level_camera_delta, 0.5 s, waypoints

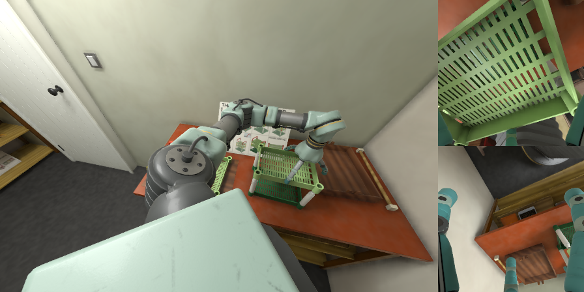R 426 377 -57, 0 100 0, -38 0 92, 142, tips 0 -82 147, 71 41 147, -71 41 147. L 339 520 372, 0 100 1, 96 1 -28, 142, tips 0 99 136, 88 -50 134, -88 -50 134. Base. Head 67 46. Camera 698, 0 72 70, 100 0 0

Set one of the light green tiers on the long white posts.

R499500500500500500500 L498514500499500499499t500500500i456505514m545506514 B500500500 E499500
